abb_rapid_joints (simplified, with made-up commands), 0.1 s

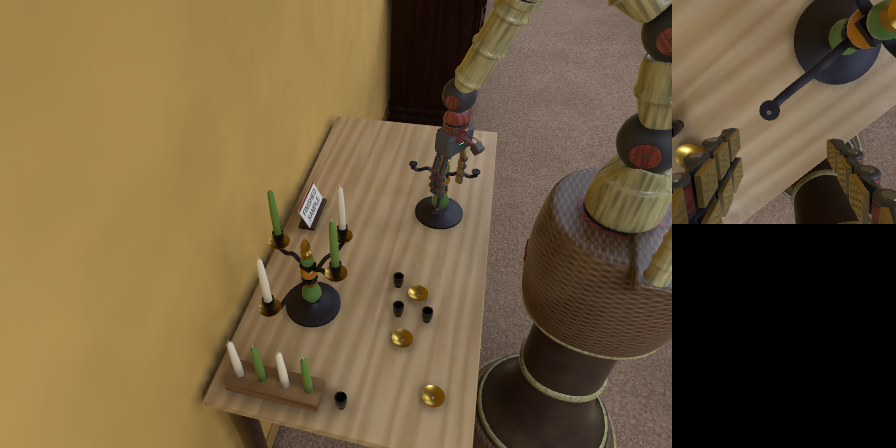R joints 15 8 37 112 -1 22 18, 435 -113 251, 0 -1 -100, -54 -84 1, 72. Torso joints 419. Base. Camera 301 1000 1177, 28 -66 -70, -94 -35 -5
MoveAbsJ [15.5,8.5,37.3,112.1,-0.9,22.0,17.9], v10, fine, tool0;
g_MoveTo 72.2;
Set_torso [419.0];
Set_base [0.0,0.0,0.0];

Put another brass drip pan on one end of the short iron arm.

MoveAbsJ [8.3,8.6,39.6,113.8,0.3,17.9,17.4], v400, fine, tool0;
Set_base [0.0,0.1,0.0];
